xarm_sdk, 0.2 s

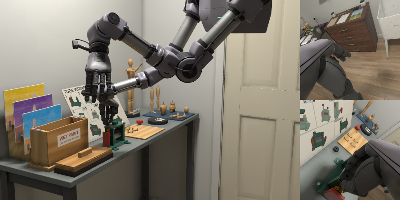R 446 -385 131, 0 1 -100, -61 -79 -1, 24, tips 15 26 124, 22 64 126, 5 64 126, -12 43 56, -28 40 51. L 597 198 373, 12 -2 -99, -13 -99 0, 96, tips 15 12 123, 26 -105 124, 5 -106 125, -16 -106 122, -40 -102 103. Base. Camera 760 1426 601, -28 -94 -20, -96 28 0
right.set_servo_cartesian([445.9, -385.4, 131.1, -179.7, 0.5, -37.6])
right.set_gripper_position(211)
right.move_thumb(14.6, 25.6, 124.0)
right.move_index(22.0, 64.4, 125.6)
right.move_middle(5.0, 64.5, 125.6)
right.move_ring(-11.8, 43.2, 55.9)
right.move_little(-27.7, 40.2, 51.0)
left.set_servo_cartesian([597.3, 197.7, 373.3, 179.9, -6.7, -7.5])
left.set_gripper_position(850)
left.move_thumb(15.0, 12.0, 123.1)
left.move_index(25.9, -105.4, 124.4)
left.move_middle(5.0, -106.2, 125.3)
left.move_ring(-16.1, -106.4, 121.7)
left.move_little(-39.7, -102.0, 103.2)
base.move(0.0, 0.0, 0.0)

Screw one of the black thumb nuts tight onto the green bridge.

right.set_servo_cartesian([446.0, -385.5, 131.1, -179.6, 0.0, -7.1])
right.set_gripper_position(242)
right.move_thumb(14.6, 24.6, 124.0)
right.move_index(22.0, 67.2, 124.6)
right.move_middle(5.0, 66.6, 124.6)
right.move_ring(-11.6, 42.5, 55.7)
right.move_little(-27.5, 40.2, 50.9)
left.set_servo_cartesian([597.4, 197.5, 373.4, 179.9, -6.8, -7.5])
left.move_thumb(15.0, 11.9, 123.1)
base.move(-0.1, -0.1, 0.0)
